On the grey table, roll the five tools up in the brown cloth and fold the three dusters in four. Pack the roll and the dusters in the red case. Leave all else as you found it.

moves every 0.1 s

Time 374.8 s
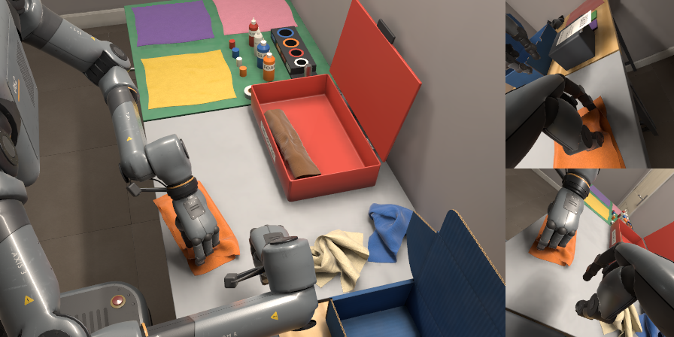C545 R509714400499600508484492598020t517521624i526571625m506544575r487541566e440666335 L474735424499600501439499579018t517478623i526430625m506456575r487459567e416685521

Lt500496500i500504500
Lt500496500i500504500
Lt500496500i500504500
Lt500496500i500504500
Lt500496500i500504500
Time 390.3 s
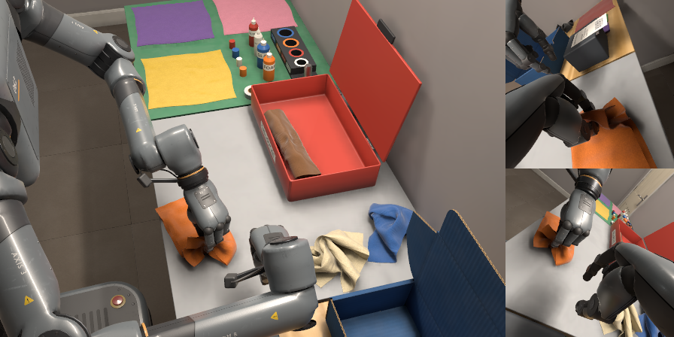C545 R509713400499600508484492598020t517521624i526571625m506544575r487541566e440666335 L480730427503600496438505579000t517461622i524445624m506455564r486457556e419681524

L497495503t501495499i500506498
L499498501499500499500
hold
L500500500t501494498
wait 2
L499498502
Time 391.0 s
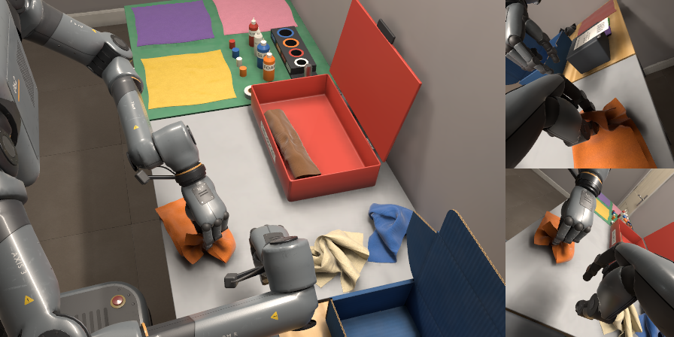C545 R509714400499600508484492598020t517521624i526571625m506544575r487541566e440666335 L480729427504600494438507579000t517461622i524445624m506455564r486457556e417682526

L498495504498500499500
L496491508496500497500
L494489512495500496500
L492488516493500495500i500507497
L490488519492500494500
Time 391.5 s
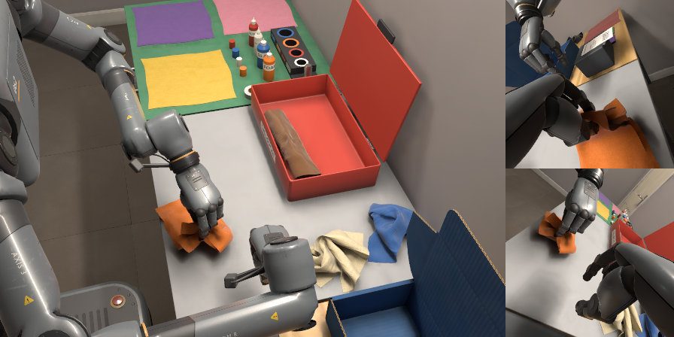C545 R509714400499600508484492598020t517521624i526571625m506544575r487541566e440666335 L478724432510599487439517578000t517461622i524445624m506455564r486457556e410682533

L489490521491500493500
L488494521490500493500
L488501522490500492500
L489506522489500492500
L489511521489500492500
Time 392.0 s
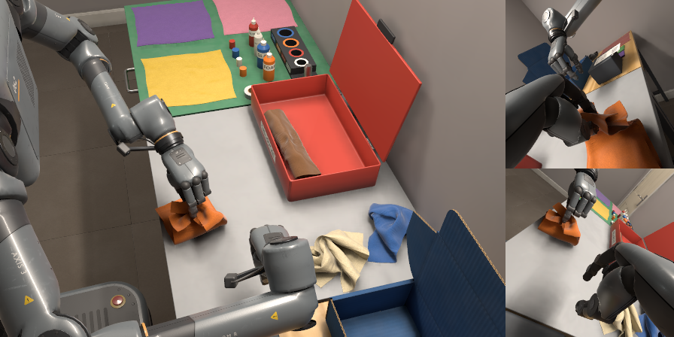C545 R509714400499600508484492598020t517521624i526571625m506544575r487541566e440666335 L472722443524592469443540572000t517461622i524445624m506455564r486457556e391682544

L490513519490500492500
L491515516492500494500
L494515512494500496500
L496511508496500497500
L498508505498500498500
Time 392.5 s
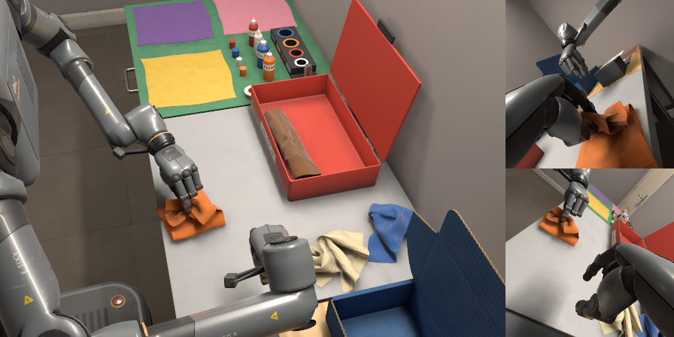C545 R509714400499600508484492598020t517521624i526571625m506544575r487541566e440666335 L468729451534584456448555566000t517461622i524445624m506455564r486457556e378682547

hold
hold
hold
hold
L499501501502500501500
L499503502503500502500
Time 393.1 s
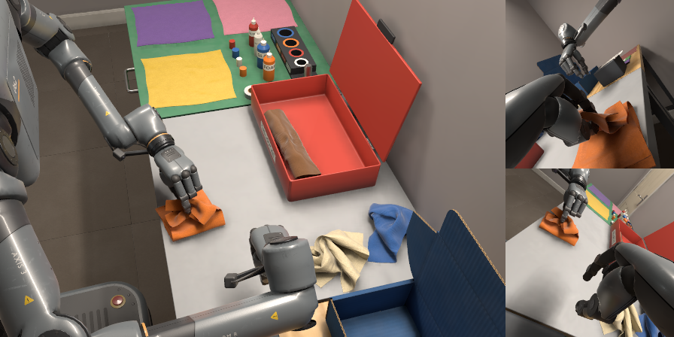C545 R509714400499600508484492598020t517521624i526571625m506544575r487541566e440666335 L467730451534584457448555566000t517461622i524445624m506455564r486457556e377682547

L499503503503500503500
L499503502503500503500
L499502501502500502500
hold
hold
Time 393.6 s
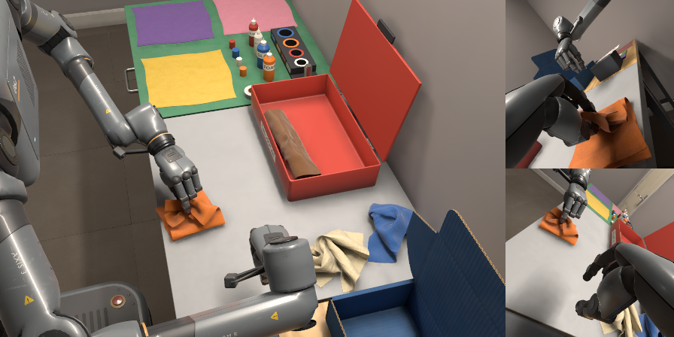C545 R509714400499600508484492598020t517521624i526571625m506544575r487541566e440666334 L467731452530587460446550568000t517461622i524445624m506455564r486457556e379681548

L500499500502500501500i500506498
L500499501503500502500t500504500i500498500m500500502r500501502
L500499501504500503500t500520502i502482502m500501507r500501505
L500499501505500504500t500531502i503471502r500502509
L499498501506500504500t500527501i502474501m500500506r500502507
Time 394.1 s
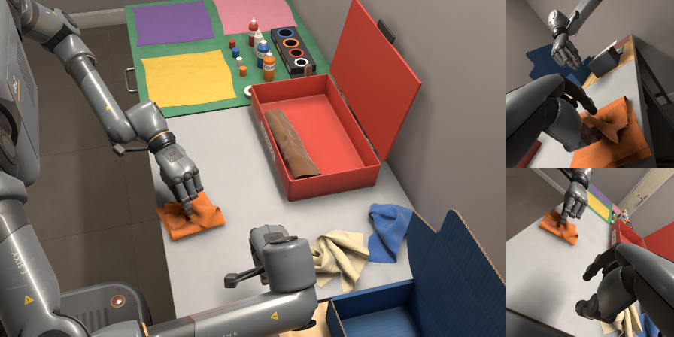C545 R509714400499600508484492598020t517521624i526571625m506544575r487541566e440666335 L467731453527590465445544570011t517472624i525434625m506456568r487458560e381679549

L499498501506500504500m500500506r500501505
L499499501505500504500
L499498502505500504500
L499498503506500505500
L499498503506500505500
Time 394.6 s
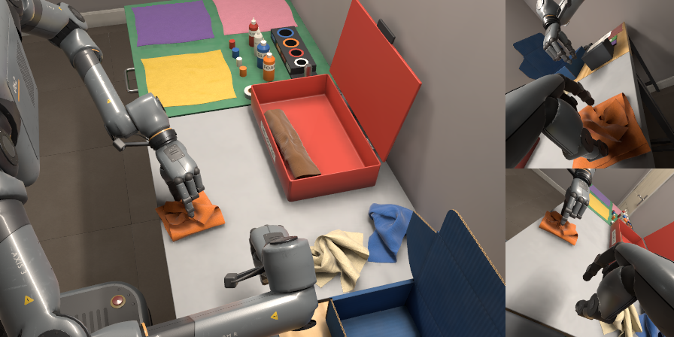C545 R509714400499600508484492598020t517521624i526571625m506544575r487541566e440666335 L466730454519595476441531575042t517494624i527414625m506456575r487460567e387676551

L498499503505500504500
L498500504505500504500
L498500505506500504500
L498500505506500504500
L498499505504500504500
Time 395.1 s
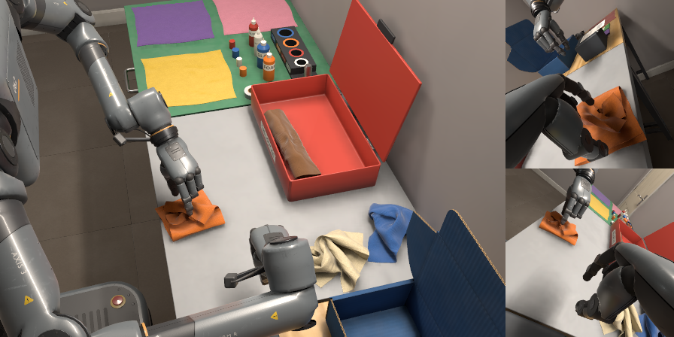C545 R509714400499600508484492598020t517521624i526571625m506544575r487541566e440666335 L465730457511598486439518577042t517494624i527414625m506456575r487460567e391673552

L497499505503500503500
L497500505504501503500
L498500504504501503500
L499500503
L499500502
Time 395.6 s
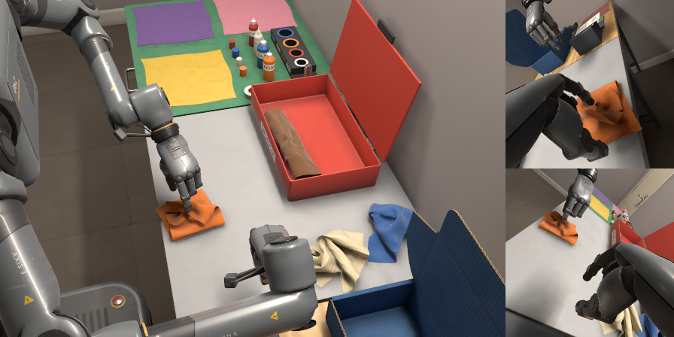C545 R509714400499600508484492598020t517521624i526571625m506544575r487541566e440666335 L463730459506599492439510579042t517494624i527414625m506456575r487460567e394670553

hold
hold
hold
L500496499t500507500i500493500
L501492497t500512500i501488500
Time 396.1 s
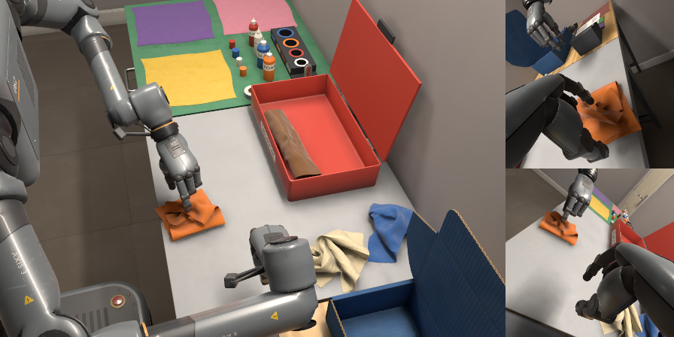C545 R509714400499600508484492598020t517521624i526571625m506544575r487541566e440666335 L463729459506599492439510579048t516498624i528409626m506456575r487460567e394670554

L502489494503501501500t500511500
L503489490506504503500e525492496
L504491487508506505500i500498500
L505493485510507507500
L505495483511508507500
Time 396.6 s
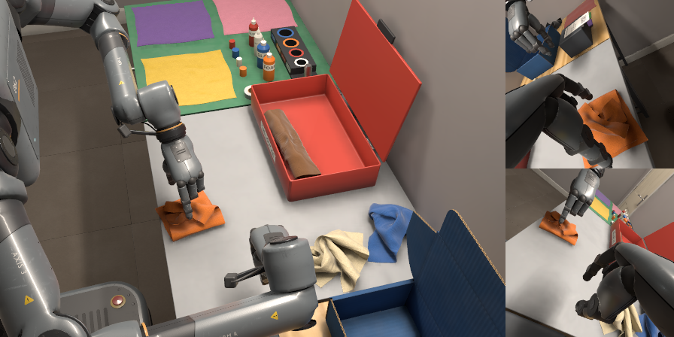C545 R509714400499600508484492598020t517521624i526571625m506544575r487541566e440666335 L465724453497600505447494584062t516506624i528401625m506456575r487460567e408666550

L505496482511508506500
L504497483510507506500
L504497485508506505500
L503499490505504503500
L502500494503503502500
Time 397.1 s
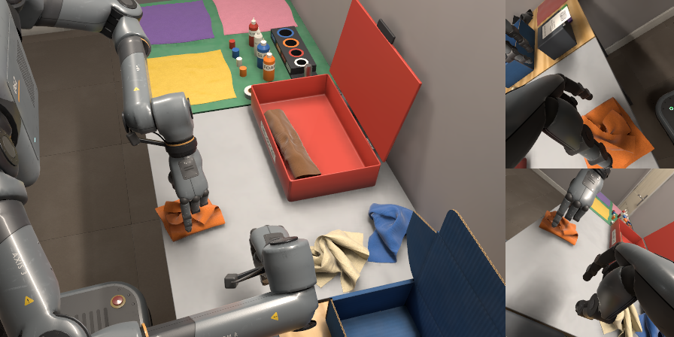C545 R509714400499600508484492598020t517521624i526571625m506544575r487541566e440666334 L467723446490597521458477588062t516507624i528401626m506456575r487460567e424663539

L501500497502501501500
hold
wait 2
Lt500501500m500500504r500500501
Lt500503499i500497499m500496520r500501513
Lt501505499i501495499m500475541r500487540
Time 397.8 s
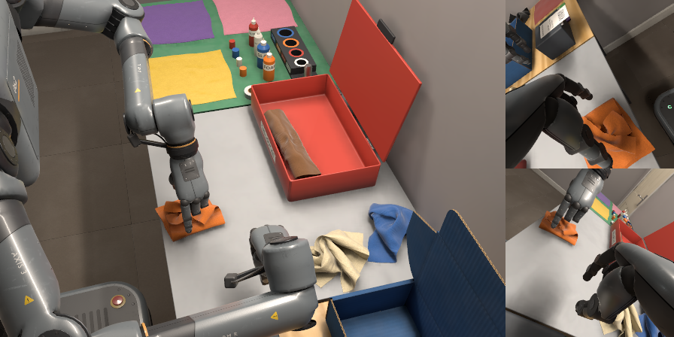C545 R509714400499600508484492598020t517521624i526571625m506544575r487541566e440666335 L467723446489597522458476588063t516508623i528400625m506457583r487461571e426663538

Lt501505498i501494498m500445542r497456551
Lm500448526r495440538
Lm500464507r496453513
Lm500483500r498474500
Lm500492499r499488498
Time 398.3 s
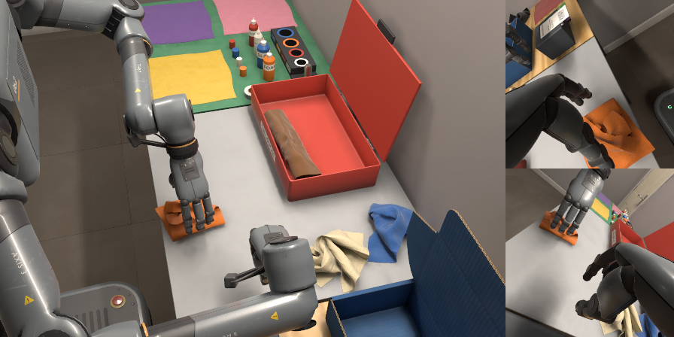C545 R509714400499600508484492598020t517521624i526571625m506544575r487541566e440666335 L467723446489597522458476588096t517512622i529397624m506396625r483400622e426663538

hold
hold
L500501500
L500504500
L500508500
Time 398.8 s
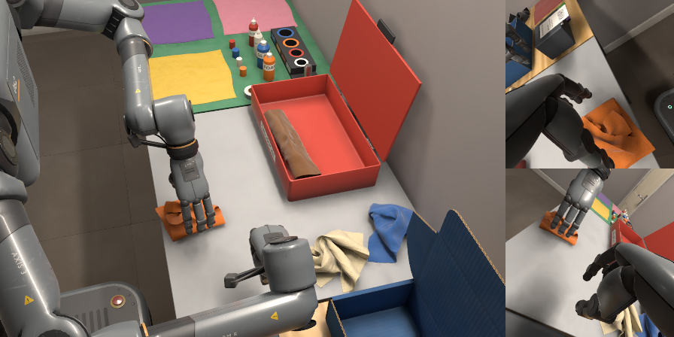C545 R509714400499600508484492598020t517521624i526571625m506544575r487541566e440666335 L467724446489597522458476588096t517512622i529397624m506393625r482394621e426663538

L499511501
L498512503
L498512505
L496509509
L493505513
